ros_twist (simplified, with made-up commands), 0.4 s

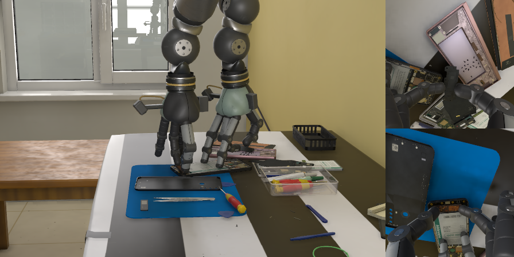R 349 63 726, 0 -1 -100, -29 96 -1, 30, tips 0 -26 145, 23 86 142, 0 22 146, -23 79 145. L 486 143 730, 13 10 -99, 77 62 17, 13, tips 0 16 128, 23 -92 137, 0 -14 131, -23 -92 137. Base. Camera 307 -1061 1051, 6 97 -22, 100 -6 0

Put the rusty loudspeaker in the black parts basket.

right_twist: {linear: {x: 0.000, y: -0.001, z: 0.040}, angular: {x: 0.00, y: 0.00, z: 0.00}}
right_gripper: {position: 0.015}
right_thumb: {thumb_x: 0.000, thumb_y: 0.000, thumb_z: 0.000}
right_index: {index_x: 0.000, index_y: 0.000, index_z: 0.000}
right_middle: {middle_x: 0.000, middle_y: 0.000, middle_z: 0.000}
right_ring: {ring_x: 0.000, ring_y: 0.000, ring_z: 0.000}
left_twist: {linear: {x: 0.000, y: 0.000, z: 0.000}, angular: {x: 0.00, y: 0.00, z: 0.00}}
left_gripper: {position: 0.000}
left_thumb: {thumb_x: 0.000, thumb_y: 0.000, thumb_z: 0.000}
left_index: {index_x: 0.000, index_y: 0.000, index_z: 0.000}
left_middle: {middle_x: 0.000, middle_y: 0.000, middle_z: 0.000}
left_ring: {ring_x: 0.000, ring_y: 0.000, ring_z: 0.000}
cmd_vel: {linear: {x: 0.000, y: 0.000}, angular: {z: 0.000}}
